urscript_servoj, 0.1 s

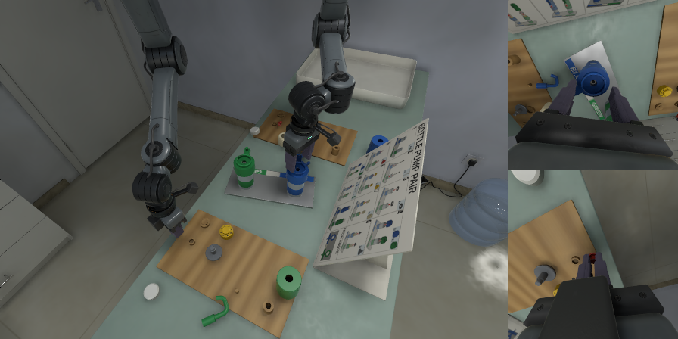R joints -19 -9 15 92 11 -71 30, 276 -304 48, 0 -1 -100, -84 -54 0, 10. L joints -17 8 -22 109 -65 -89 -67, 230 91 159, 0 0 -100, 42 -91 0, 62. Torso joints 689. Base. Camera 691 -166 724, -63 16 -76, 30 95 -4
servoj([-0.3271, -0.1531, 0.2536, 1.5973, 0.1944, -1.2310, 0.5257]) # right
rq_move(227) # right
servoj([-0.3027, 0.1365, -0.3825, 1.8986, -1.1353, -1.5613, -1.1734]) # left
rq_move(88) # left
set_torso([0.689])
set_base([0.000, 0.000, 0.0000])

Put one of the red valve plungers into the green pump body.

servoj([-0.3266, -0.1528, 0.2547, 1.5971, 0.1937, -1.2305, 0.5254]) # right
rq_move(255) # right
servoj([-0.3022, 0.1369, -0.3844, 1.8983, -1.1346, -1.5611, -1.1722]) # left
rq_move(86) # left
set_base([0.000, -0.001, 0.0033])
